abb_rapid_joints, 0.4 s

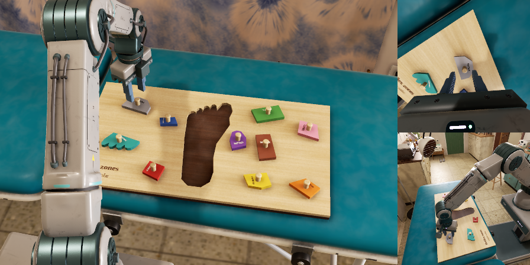R joints -14 48 -7 83 7 49 -64, 650 103 801, 0 0 -100, 93 -36 0, 40. Torso joints 448. Camera -279 -288 1733, 65 15 -74, 21 -98 -1
MoveAbsJ [-14.4,48.3,-7.1,82.5,7.0,49.5,-63.8], vmax, fine, tool0;
g_MoveTo 39.6;
Set_torso [447.8];

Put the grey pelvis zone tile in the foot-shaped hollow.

MoveAbsJ [-14.1,49.6,-6.9,82.1,7.1,48.7,-63.9], vmax, fine, tool0;
